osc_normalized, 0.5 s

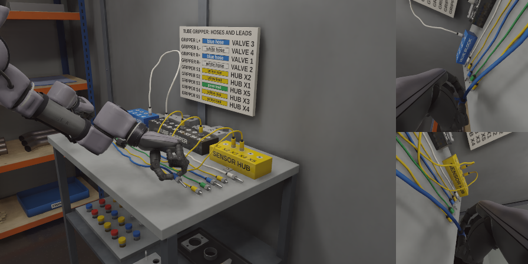R 291 -318 934, -1 -59 -81, 96 -22 15, 2, tips 15 33 108, 22 56 110, 5 45 63, -12 43 56, -28 40 51. L 285 319 934, -3 60 -80, -96 -24 -15, 2, tips 15 -33 108, 22 -56 110, 5 -45 63, -12 -43 56, -28 -40 51. Base. Camera -143 -914 1309, 61 72 -32, 77 -64 1

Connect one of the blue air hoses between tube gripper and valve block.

[0.025, 0.081, 0.200, 0.501, 0.019, 0.190, 1.00, 0.007, 0.036, -0.018, 0.000, -0.032, -0.027, 0.000, 0.000, 0.000, 0.000, 0.000, 0.000, 0.000, 0.000, 0.000, 0.027, -0.085, 0.199, -0.507, 0.011, -0.199, 1.00, 0.005, -0.042, -0.020, -0.006, 0.039, -0.026, 0.000, 0.000, 0.000, 0.000, 0.000, 0.000, 0.000, 0.000, 0.000, 0.000, 0.000, 0.000]
